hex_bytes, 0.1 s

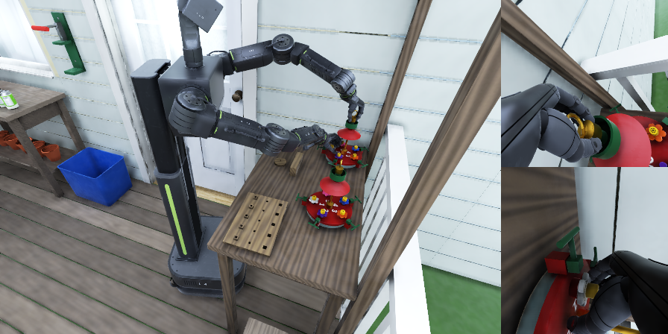R 413 725 1046, 69 70 -18, 30 -5 95, 44, tips 9 13 104, 14 70 105, 3 69 105, -10 70 102, -23 71 92. L 450 546 1029, -1 100 1, -91 -1 -41, 18, tips 14 -23 104, 20 -53 105, 6 -54 105, -8 -34 50, -18 -33 45. Base. Camera 774, 0 62 78, 100 0 0

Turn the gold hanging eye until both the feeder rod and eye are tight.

8008008008008008006F78008008008008008008008008008008008008008008007F97F87FF7F77F7A88F7880080080080180F7FE8008008008018017F07FD7EF7EA800800800
